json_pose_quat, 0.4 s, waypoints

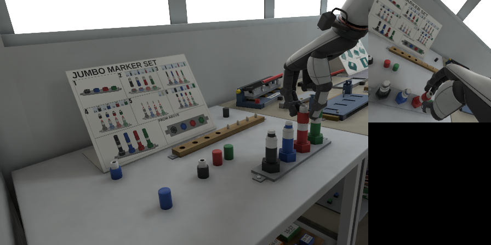R 484 43 969, -1 -1 -100, 100 -4 -1, 29, tips 21 42 176, 33 92 178, 9 92 178, -14 57 94, -30 55 84. Base. Camera 60 553 1167, 87 -37 -32, -42 -90 -10
{"arm": {"position": [0.484, 0.043, 0.969], "rotation": [0.002, 0.721, 0.693, -0.008], "gripper": 0.029, "thumb": [0.021, 0.042, 0.176], "index": [0.033, 0.092, 0.178], "middle": [0.009, 0.092, 0.178], "ring": [-0.014, 0.057, 0.094], "little": [-0.030, 0.055, 0.084]}, "base": [0.000, 0.000, 0.000]}

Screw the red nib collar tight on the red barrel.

{"arm": {"position": [0.485, 0.042, 0.969], "rotation": [0.000, 0.556, 0.831, -0.005], "thumb": [0.021, 0.041, 0.176], "middle": [0.009, 0.091, 0.178], "little": [-0.029, 0.055, 0.084]}}
